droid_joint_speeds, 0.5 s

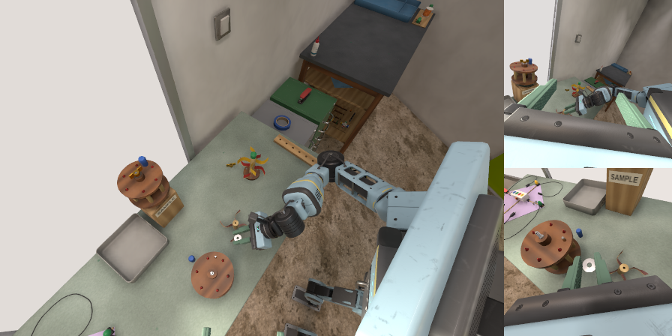R joints 72 43 -65 129 27 -72 -128, 498 -106 955, 69 32 -65, 44 -90 1, 23. L joints 81 54 -23 130 -72 49 3, 399 118 1297, 28 -95 -12, -95 -29 10, 110. Torso joints 450. Base. Camera 424 75 1757, 13 -50 -86, -94 -34 5

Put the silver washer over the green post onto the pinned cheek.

[0.27, -0.63, -0.10, -0.30, -0.02, -0.33, 0.06, 1.00, 0.00, 0.00, 0.00, 0.00, 0.00, 0.00, 0.00, 0.00, 0.000, 0.000, 0.000, 0.000]
